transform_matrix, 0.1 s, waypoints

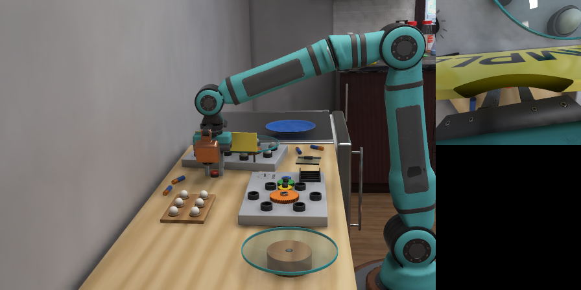R 640 130 876, 0 0 -100, -99 -14 0, 33. Camera 142 1534 1392, 31 -91 -28, -95 -31 -6
matrix: 0.143 -0.990 0.003 0.640 -0.990 -0.143 -0.002 0.130 0.003 -0.003 -1.000 0.876; gripper: 0.033

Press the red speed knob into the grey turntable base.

matrix: 0.147 -0.989 0.006 0.638 -0.989 -0.147 0.003 0.131 -0.002 -0.006 -1.000 0.881; gripper: 0.000
